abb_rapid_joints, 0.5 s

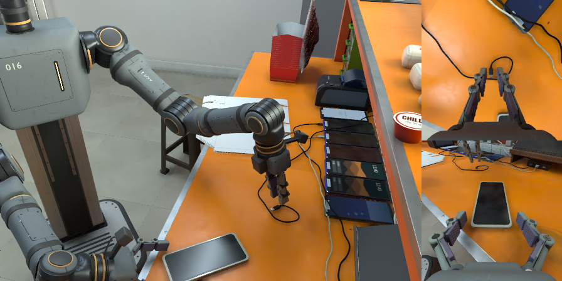R joints 50 -15 39 58 -72 97, 654 138 18, 12 92 -37, 99 -13 0, 100. L joints 49 24 68 6 -109 75, 615 445 48, 11 20 -97, 99 -2 11, 22. Torso joints 538. Camera 1100 -26 650, -72 41 -56, 50 87 0
T_ROB_R: MoveAbsJ [49.7,-14.7,38.9,57.9,-72.4,96.6], vmax, fine, tool0;
T_ROB_R: g_MoveTo 99.9;
T_ROB_L: MoveAbsJ [49.2,23.8,67.8,6.2,-109.4,74.7], vmax, fine, tool0;
T_ROB_L: g_MoveTo 21.6;
Set_torso [538.3];

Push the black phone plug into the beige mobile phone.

T_ROB_R: MoveAbsJ [50.5,-15.2,36.9,57.7,-71.2,95.6], vmax, fine, tool0;
T_ROB_L: MoveAbsJ [47.0,23.1,66.6,5.7,-106.2,76.1], vmax, fine, tool0;
